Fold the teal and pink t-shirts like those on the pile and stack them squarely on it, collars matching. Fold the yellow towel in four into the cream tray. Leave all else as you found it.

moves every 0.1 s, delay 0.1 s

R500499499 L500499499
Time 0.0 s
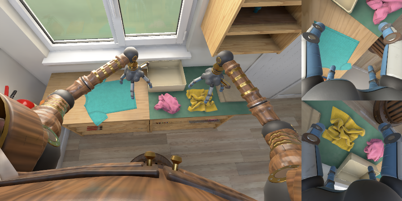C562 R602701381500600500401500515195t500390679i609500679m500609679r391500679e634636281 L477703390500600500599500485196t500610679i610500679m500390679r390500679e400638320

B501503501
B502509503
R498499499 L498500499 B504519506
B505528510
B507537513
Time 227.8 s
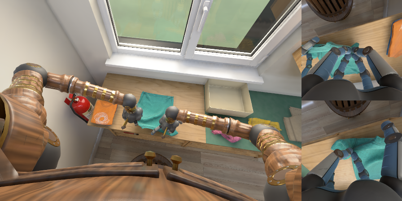C562 R534747322500600499465501593000t500491681i616500677m500509680r384500677e623645281 L475729331500600500407500464004t500512680i511497679m501489679r486500679e383608332

R488511498 L492501498e496495500
R489510499 L493502498e496497499
R490508499 L493501498
R493507499 L495500499
R495505499 L497500499
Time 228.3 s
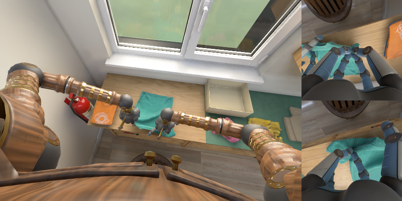C562 R528753321500600499464501593000t500491681i616500677m500509680r384500677e618648282 L470730331500600500407500464004t500512680i511497679m501489679r486500679e380606331

R497502499
L500500499
hold
hold
hold
hold
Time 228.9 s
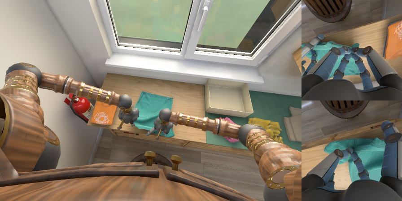C562 R526754321500600500464500593000t500491681i616500677m500509680r384500677e617649283 L469730331500600500407500464004t500512679i511497679m501489679r486500679e380606331

R501500499 L501499498
R502500499
hold
R501499499 L501499499
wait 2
R504500498 L502502498
R507501497 L504506497
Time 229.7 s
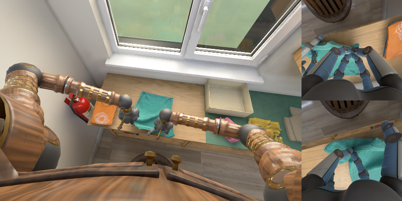C562 R527754321500600500464500593000t500491681i616500677m500509680r384500677e617649282 L470730331500600500407500464004t500512679i511497679m501489679r486500679e380606331

R510501496 L505510496
R513501494 L506513495
R515501494 L508515495
R515501494 L510515494
R515501494 L510515495
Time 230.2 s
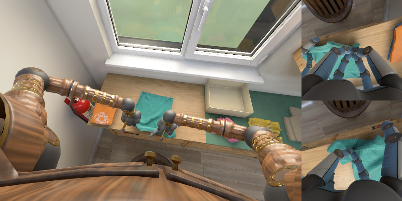C562 R533754319500600500465500593000t500491681i616500677m500509680r384500677e622647280 L473737329500600500407500464004t500512679i511497679m501489679r486500679e384612330

R515500495 L510516495
R515500495 L510516496
R514501494 L511515495
R513500495 L511514495
R514500495 L512514495
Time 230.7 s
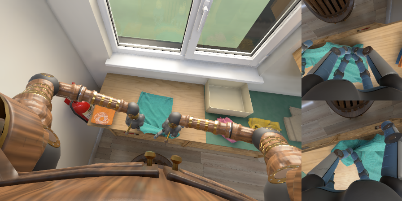C562 R541755317500600500464500593000t500491681i616500677m500509680r384500677e628644277 L479746327500600499407500464004t500512679i511497679m501489679r486500679e390620329

R513500496 L512513496
R511500497 L510512497
R508500497 L508509497
R506500497 L506506497
R503499498 L503503498
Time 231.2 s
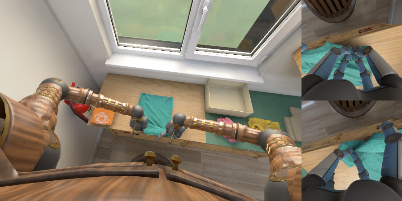C562 R547755315500600500464500593000t500491681i616500677m500509680r384500677e632642275 L485753325500600500407500464004t500512679i511497679m501489679r486500679e397627328

R501499499
hold
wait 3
L499500500
hold
hold
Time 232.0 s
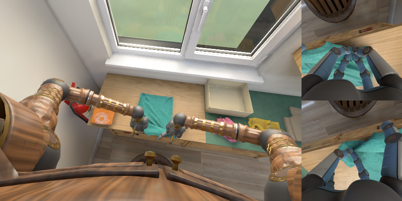C562 R547755315500600500464500593000t500491681i616500677m500509680r384500677e633642275 L485754326500600500407500464004t500512679i511497679m501489679r486500679e397627328

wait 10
L499499498
R499500496 L498500496
R497500492 L497500493
R495500488 L495501489
R494500485 L493501485e495499497
R493501483 L492502483e495500497
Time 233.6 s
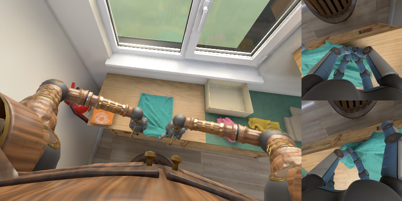C562 R545755311500600500465500593000t500491681i616500677m500509680r384500677e632643273 L483754322500600500407500464004t500512679i511497679m501489679r486500679e395628327

R493501483 L492502484
R493501483 L492502484
R494500484 L492502485
R495500487 L494501488
R496500491 L496501491
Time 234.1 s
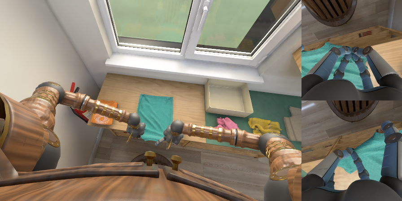C562 R542756303500600500464500593000t500491681i616500677m500509680r384500677e632645271 L479755314500600500407500464004t500512679i511497679m501489679r486500679e391629324

R498500495
R500500498
L500499499
hold
hold
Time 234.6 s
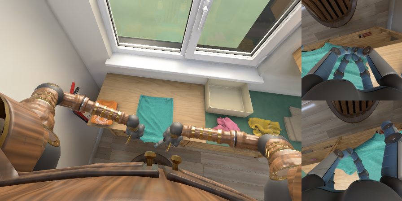C562 R541756302500600500464500593000t500491681i616500677m500509680r384500677e631645271 L478756313500600500407500464004t500512679i511497679m501489679r486500679e391629323

hold
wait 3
R500501499t500528481i503500499m500464473r497500499 L500501499t500475483i468503475m499533474r533500475
R500502499t500511490i514500493m500483486r486500492 L500502499t500490491i485503488m499516487r516500487
Rt500491497i524500486m500507497r476500485 Lt500507498i506503498m499494497r496500497
Rt500484500i522500485m500516500r477500485 L499500499t500513500i514503501m499486500r488500500
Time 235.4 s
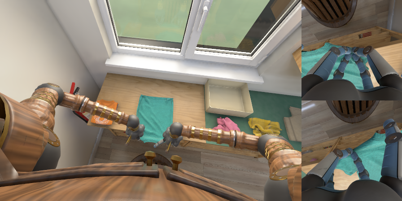C562 R541757302500600500464500593000t500490678i630500670m500509677r371500670e631645271 L478756313500600500407500464007t500514678i513498677m500488677r485500677e391629323

R501500498t500483500i516500487m500518501r483500488 Lt500514501i516503502m499484502r488499502
R501499498t500491500m500512502 L499499498r490499502
R501497498m500504501 L498497498t500502500i504500501m500496501r497500501
R502495497t500501500 L497495497i499500500
R502493495i503500497 L497493496m500501500
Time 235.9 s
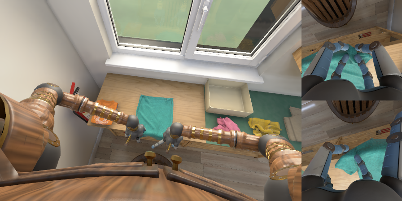C562 R542755301500600500465500593031t500475678i641500662m500526679r354500658e632644270 L477755312500600500407500464034t500527679i527500679m500473679r473500679e390628323

R503491495m500499500 L497491497t500499500m500501500
R503488498500497500500i503500497 L497488499500502500500
R503485501500493500500i503500497 L498485502500504500500
R504482504500490500500e507484518 L498482505500505500500
R504480506500488500500 L498480507500506500500
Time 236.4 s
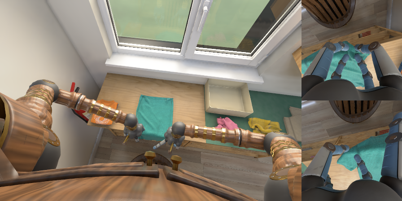C562 R543749301500600500458500591030t500475679i638500665m500525679r354500658e635641272 L476749313500600500405500468032t500526679i526500679m500474679r474500679e388625325

R505482510500486500500 L497482511500507500500
R506486513500484500500i506500495 L497486514500508500500
R507489516500483500500 L496489518500508500500
R507490519500484500500 L495490521500508500500
R507490523500484500500i505500496 L496491524500509500500
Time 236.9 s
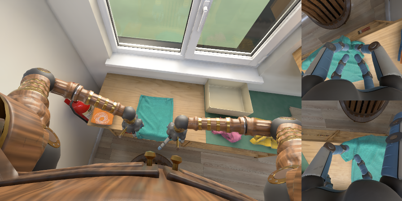C562 R547741309500600500431500573030t500475679i639500663m500525679r354500658e639629286 L473741322500600500401500484032t500526679i526500679m500474679r474500679e388612333

R508491525500484500500i505500496 L497492527500509500500
R508493529500484500500i505500496 L497493530500508500500e499487507
R508494532500484500500i504500496 L496494533500508500500e497491503
R508494534500483500500 L495495536501508500500e500490505
R508495537500484500500 L496495538501508500500e499494502
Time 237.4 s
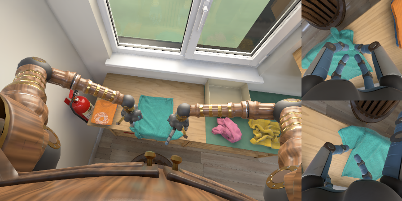C562 R550737324500600500413500550030t500475679i644500659m500525679r354500658e638618297 L472737337500600500400500499032t500526679i526500679m500474679r474500679e388605337

R508496537500486500500 L496497538500508500500e501495503
R508497534500487500500 L496498536500507500500e505492507
R507499528501489500500 L498498530501505500500e503498503
R505499522501492500500 L499498522501504500500e499507496
R502499511 L499499511e498507496
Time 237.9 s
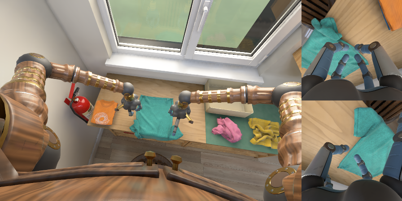C562 R555736343501600500403501525030t500475679i646500657m500525679r354500658e634607310 L470736357500600500401500512032t500526679i526500679m500474679r474500679e388603338

hold
hold
R501499499
L500499499500500500500
Lt500504502i506500503m500496502r494500502
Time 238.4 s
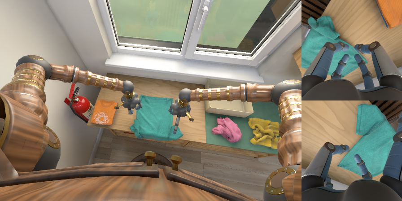C562 R555736344501600500403501525030t500475679i646500657m500525679r354500658e634607310 L470736358500600500401500513032t500526679i526500679m500474679r474500679e388604338

Lt500524507i533500508m500476506r468500508
Lt500547508i578500502m500446507r423500502
Lt500565501i597500485m500431500r404500485
Lt500552495i575500478m500441493r425500478
Lt500533492i539500481m500466492
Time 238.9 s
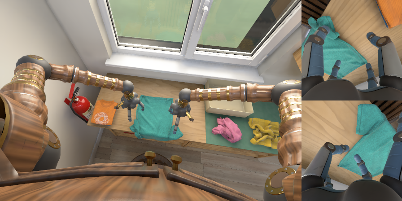C562 R555736344501600500403501525030t500475679i646500657m500525679r354500658e634607310 L470736358500600500401500513154t500586686i613500679m500413686r388500679e388603338

Lt500516494i516500489r484500489
Lt500508497i512500490r488500490
Li510500492r490500491
Lt500501500r493500494
R500499500 L501500500t500492500m500504499
